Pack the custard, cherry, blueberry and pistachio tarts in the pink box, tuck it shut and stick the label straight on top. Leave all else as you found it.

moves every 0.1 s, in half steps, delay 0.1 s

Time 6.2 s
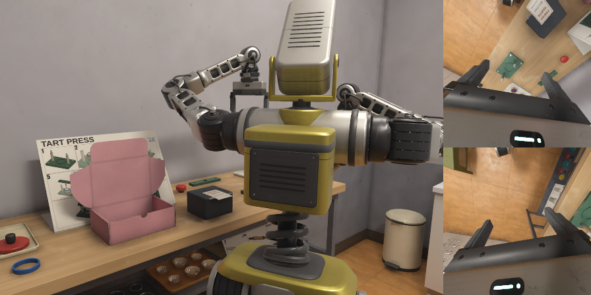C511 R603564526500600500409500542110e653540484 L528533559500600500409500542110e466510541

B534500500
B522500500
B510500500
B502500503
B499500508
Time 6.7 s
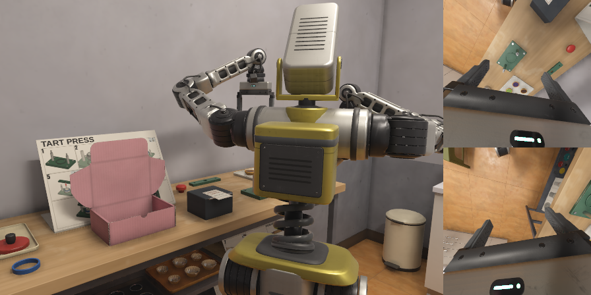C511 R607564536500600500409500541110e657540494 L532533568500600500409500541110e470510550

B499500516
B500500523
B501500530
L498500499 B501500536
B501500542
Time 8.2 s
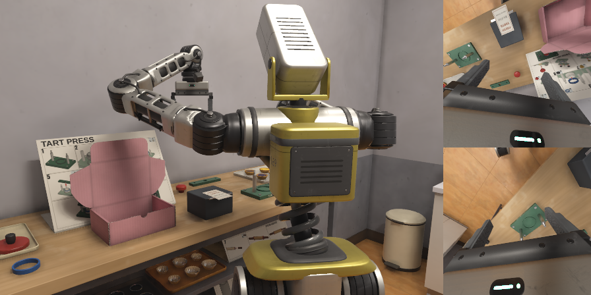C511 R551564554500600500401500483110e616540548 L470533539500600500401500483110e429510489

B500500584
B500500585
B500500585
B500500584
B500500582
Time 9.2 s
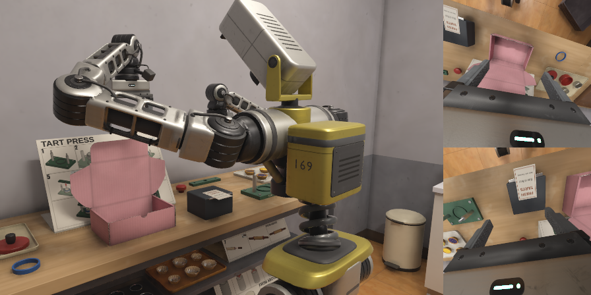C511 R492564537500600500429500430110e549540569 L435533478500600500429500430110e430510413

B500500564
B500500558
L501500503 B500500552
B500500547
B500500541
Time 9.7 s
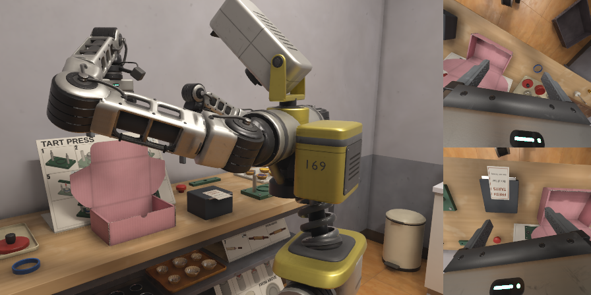C511 R477564524500600500444500417110e529540567 L433533455500600500444500417110e439510393

B500500534
B500500527
R501500503 B500500521
B500500514
L499500502 B500500507
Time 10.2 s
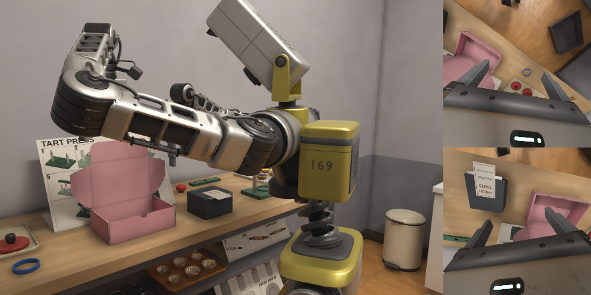C511 R470564516500600500454500411110e514540563 L433533442500600500454500411110e448510379

R502500501
hold
hold
hold
R514502525502506501460e526484523 L489510494500490500500e504498493
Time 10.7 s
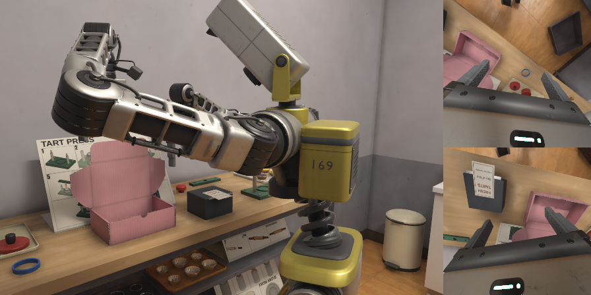C511 R470564515500600500454500411110e514540564 L433533442500600500454500411110e448510379

R531504553504512502460e555466546 L478522490500480500500e509496484
R540504569504516502460e574456556 L470532488500470500500e512494482
R542504577504518502500e585450553 L465538485500464500500e509500482
R551504591505520503500e602448551 L462540482500462500500e506510485
R558504604508524502500e612468545 L462542482500462500500
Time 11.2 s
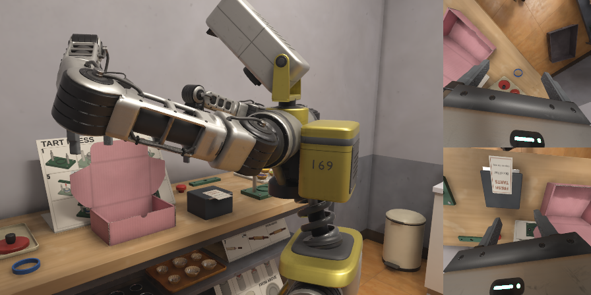C511 R479565532498600504443502418068e529531574 L426540439500600500477500403110e450510376

R562506608506524501500e609494534 L463540485500462500500
R561506610506524501500e608506524 L461540484500462500500
R562506608507526504500e606510514 L462542482500464500500
R562506608507526504500e604508506 L462542482499462502500
R561506610508524502500 L461540484499462502500
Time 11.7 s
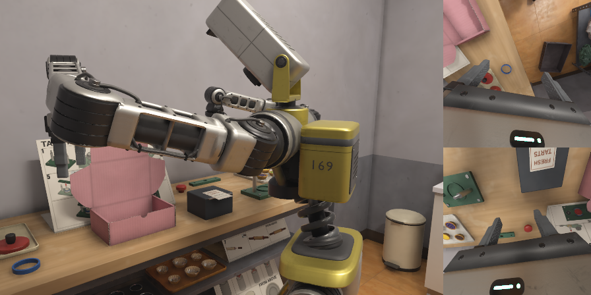C511 R495567561497599510425504434068e559528582 L415551434501600500512500401110e450514373

R561506610508524502500 L461538484500464500500
R562506608508526502500 L466534486500468500500
R564506609508526502500 L476526489502476501500
R564506609508524502500 L488516493501486503500
R562506608508524502500
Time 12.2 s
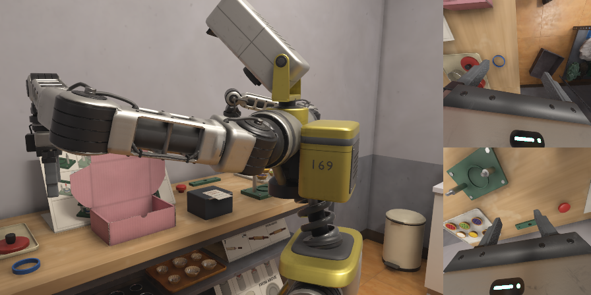C511 R512569591498599517412506453068e582531580 L407560430500600500540500408110e449517373

R561506610508526502500 L500500500500500500500
R561506610508526502500
R562506608509526505500
R562506608509524505500
R562506608508524502500
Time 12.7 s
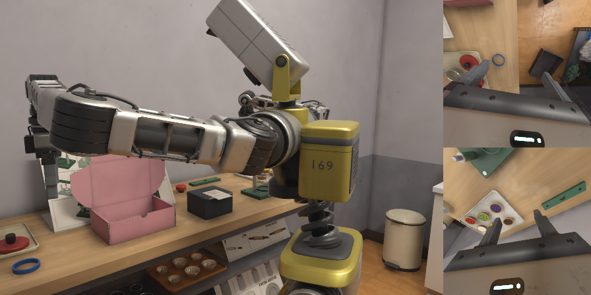C511 R529570620500597524403506476068e593532577 L407561430500600500541500409110e449517373

R561506610508526502500
R559514609507526504500
R557524606509524505500
R553544599510522503500
R548562592507520504500
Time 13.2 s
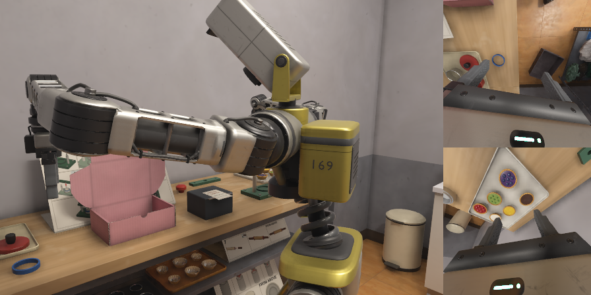C511 R546575649503596529400504499068e591532578 L407560430500600500540500409110e449517373

R541576579507516504500
R533582565507514504500
R524568547505510503500
R512548532504506502500
R503524515504504502500
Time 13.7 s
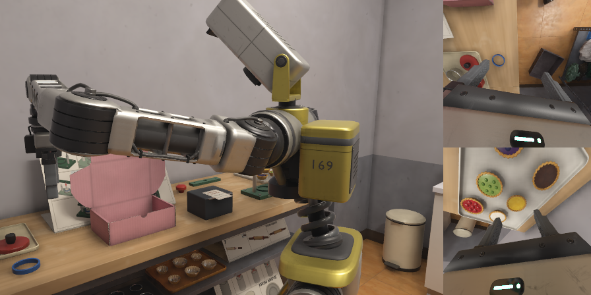C511 R557593667505594533401501512068e580536581 L407560430500600500540500409110e449517373

hold
R500500500
hold
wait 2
R497502501
R496502500
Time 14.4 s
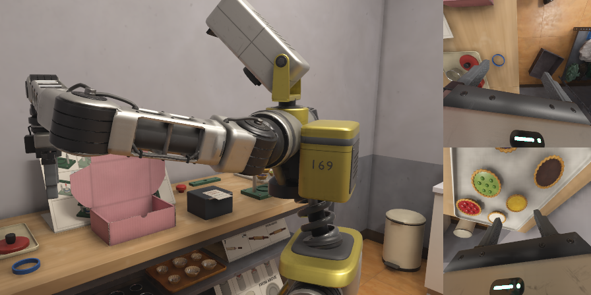C511 R557595668505594534401500514068e578537581 L407560430500600500540500409110e449517373

hold
hold
hold
R502518505
R503536511
R503546511
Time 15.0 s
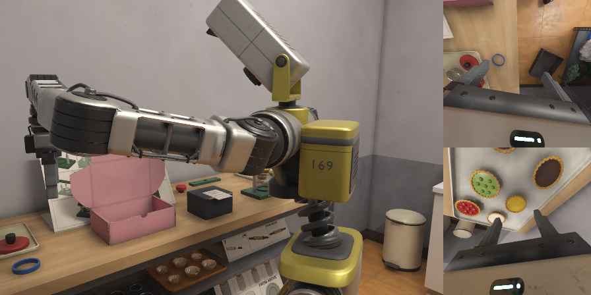C511 R557597668505594534401500514068e577538581 L407560430500600500540500409110e449517373

R502544505
R501542503
R500536500
R500522500
hold
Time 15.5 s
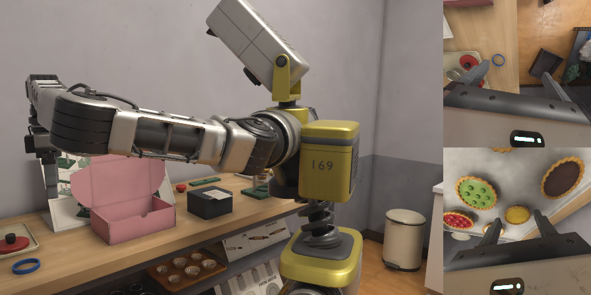C511 R557608670505594534401500513068e570543582 L407560430500600500540500409110e449517373

hold
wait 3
R502498501
hold
hold
hold
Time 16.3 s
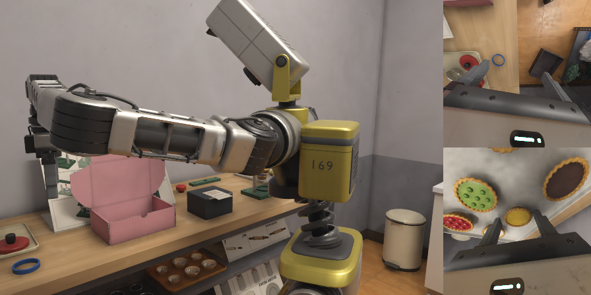C511 R557609670505594534401500513068e569544582 L407560430500600500540500409110e449517373

R500500500500500500486
hold
hold
R500500500500500500497
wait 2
R498490499
R497470496
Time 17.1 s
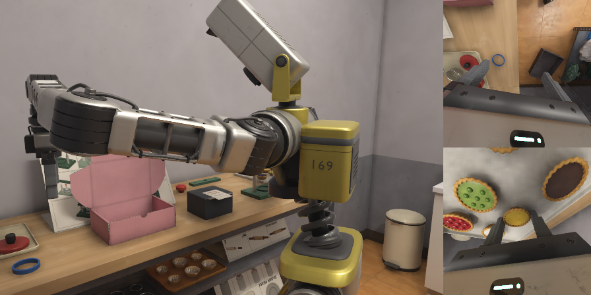C511 R557609670504594534401500513055e569544582 L407560430500600500540500409110e449517373

R495446488
R492428482500498500500
R483424468498496499500
R472430451498492499500
R460448431498486499500
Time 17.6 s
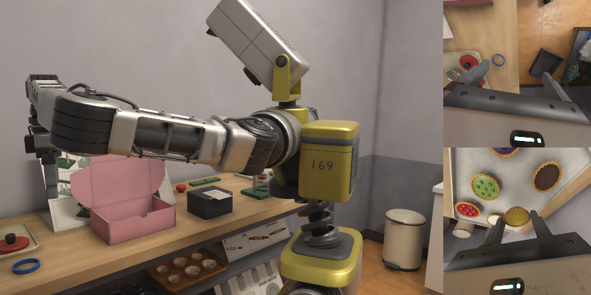C511 R555594666504594534401500512055e581537581 L407560430500600500540500409110e449517373

R449470409497482501500
R441486395497480501500
R437496389497478501500
R437500389496478500500
R437500389496478500500
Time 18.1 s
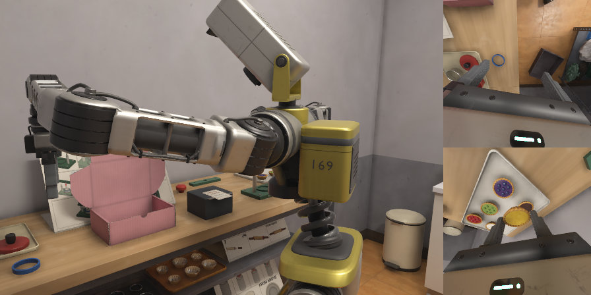C511 R541586641499594534400501496055e596532575 L407560430500600500540500409110e449517373

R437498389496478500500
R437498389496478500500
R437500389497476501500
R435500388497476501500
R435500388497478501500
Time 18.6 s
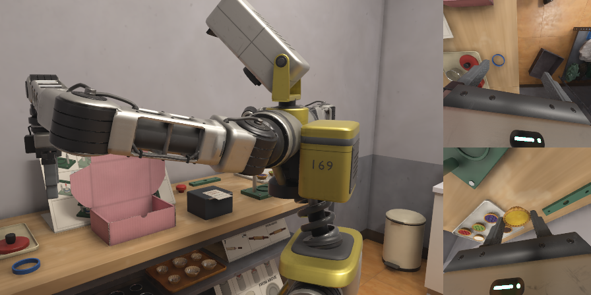C511 R525585612493595531403501475055e598531574 L407560430500600500540500409110e449517373

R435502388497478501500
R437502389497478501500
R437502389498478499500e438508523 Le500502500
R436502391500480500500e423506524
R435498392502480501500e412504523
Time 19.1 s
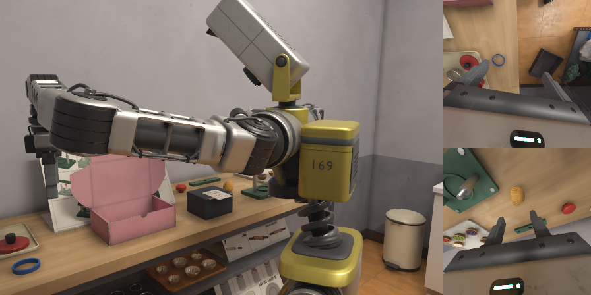C511 R506585579486595528411500454052e582534580 L407560430500600500540500409110e449518373

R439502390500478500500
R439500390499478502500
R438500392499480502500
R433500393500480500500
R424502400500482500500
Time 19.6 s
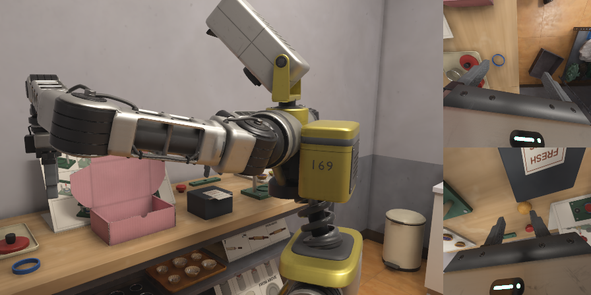C511 R491585552480595526420500440052e559536583 L407560430500600500540500409110e449518373

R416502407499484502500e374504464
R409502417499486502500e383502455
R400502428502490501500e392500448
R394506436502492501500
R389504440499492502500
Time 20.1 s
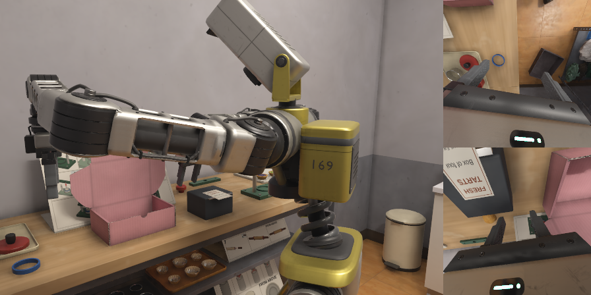C511 R465586527477594524429500429052e520538568 L407561430500600500540500409110e449518373

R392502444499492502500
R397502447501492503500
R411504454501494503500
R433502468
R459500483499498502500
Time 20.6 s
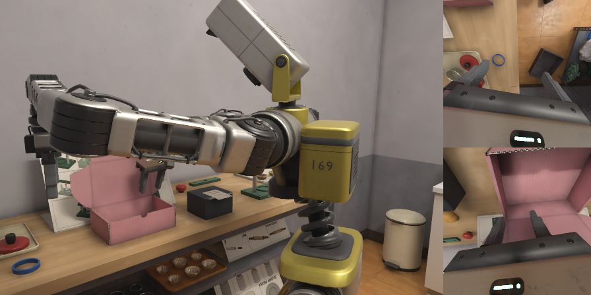C511 R440587513475594523434500425052e504537553 L407561430500600500540500409110e449518373

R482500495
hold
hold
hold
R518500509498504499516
